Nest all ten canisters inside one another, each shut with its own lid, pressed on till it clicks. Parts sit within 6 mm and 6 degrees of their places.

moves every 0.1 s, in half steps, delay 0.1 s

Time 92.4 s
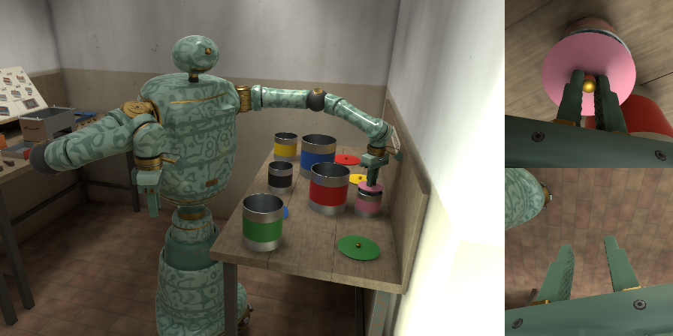C523 R438618460500600500510500400032e369583470 L616647564500600500418500442013e567574615

L500518500
L500516500
L499518502
L499520502
L499528502
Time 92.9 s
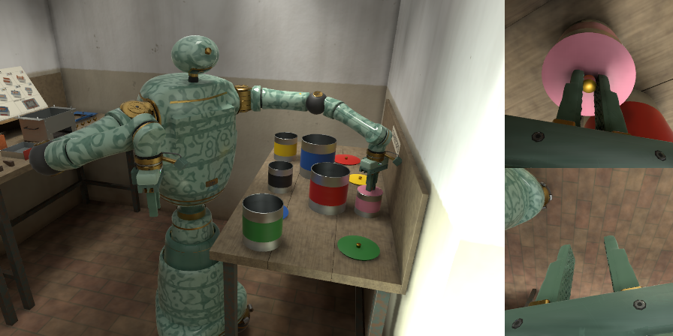C523 R437617460500600500510500400032e369583471 L616651563500600499418500443013e567577614

L499534502
L499532502
hold
hold
L499498502500500500500e503490508
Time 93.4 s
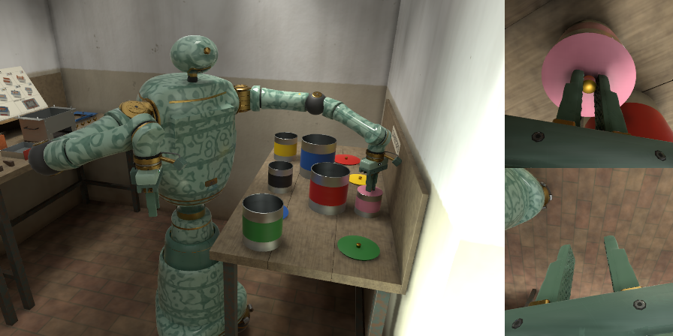C523 R437617460500600500510500400032e369583471 L616651563501600499418500443013e567578613

L499466502e502470514
L499444502e500462513
L495438502
L495446502
L499450502
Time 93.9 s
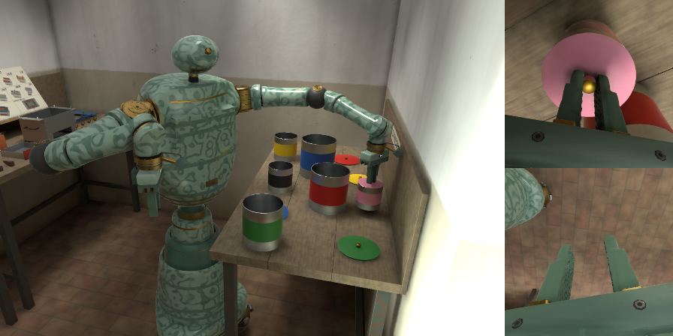C523 R437617460500600500510500400032e369583470 L616641564501600499418500443013e567571616

L498454504
L496452503
L495452502
L496452503
L496454503
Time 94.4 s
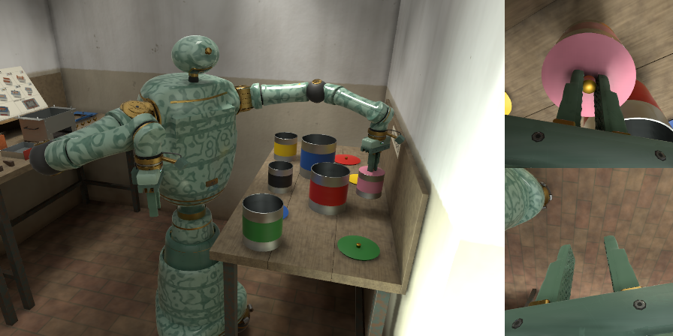C523 R437617460500600500510500400032e369583471 L615629564501600499418500442013e567566618

L496454503
L496452503
L496452503
L497452501
L496454503
